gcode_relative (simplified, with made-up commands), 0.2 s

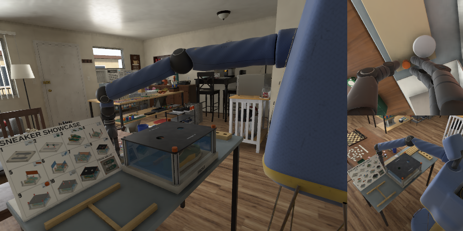R 978 84 29, -2 1 -100, -93 37 3, 25, tips 0 -24 176, 15 23 178, -15 23 178. Base. Camera 54 610 476, 64 -74 -23, -76 -65 -4

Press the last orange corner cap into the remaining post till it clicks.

G91 G1 X-0.4 Y-0.1 Z-0.2 A0.0 B0.0 C0.0 S23.4
M100 (thumb) 0.0 1.9 -0.6
M100 (index) 0.0 -3.1 0.0
M100 (middle) 0.0 -2.4 0.1
